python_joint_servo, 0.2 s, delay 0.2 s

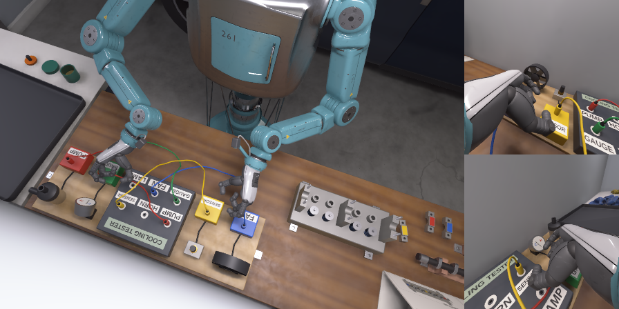R joints 47 37 -70 99 -8 -78 151, 585 -226 102, 70 27 -66, 38 -93 3, 26, tips 16 19 106, 16 75 107, 7 44 74. L joints 15 20 -38 109 -18 -55 110, 522 94 102, 53 -59 -61, -76 -65 -2, 26, tips 16 -19 107, 16 -75 107, 7 -44 73. Torso joints 366. Base. Camera 716 159 927, -38 -11 -92, -35 94 4
right.servo_j([0.822, 0.654, -1.225, 1.724, -0.135, -1.369, 2.639])
right.gripper.move(0.026)
right.move_thumb(0.016, 0.019, 0.106)
right.move_index(0.016, 0.075, 0.107)
right.move_middle(0.007, 0.044, 0.074)
left.servo_j([0.261, 0.351, -0.661, 1.910, -0.313, -0.968, 1.919])
left.gripper.move(0.026)
left.move_thumb(0.016, -0.019, 0.107)
left.move_index(0.016, -0.075, 0.107)
left.move_middle(0.007, -0.044, 0.073)
torso.move(0.366)
base.move(0.000, 0.000, 0.000)

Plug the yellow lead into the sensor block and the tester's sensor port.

right.servo_j([0.824, 0.819, -1.207, 2.100, -0.070, -1.590, 2.616])
right.gripper.move(0.028)
right.move_thumb(0.015, 0.017, 0.106)
right.move_index(0.016, 0.077, 0.107)
right.move_middle(0.007, 0.044, 0.073)
left.servo_j([0.150, 0.433, -0.651, 2.240, -0.307, -1.166, 1.881])
left.gripper.move(0.028)
left.move_thumb(0.016, -0.017, 0.106)
left.move_index(0.016, -0.077, 0.107)
left.move_middle(0.007, -0.043, 0.074)
base.move(0.000, 0.000, -0.001)
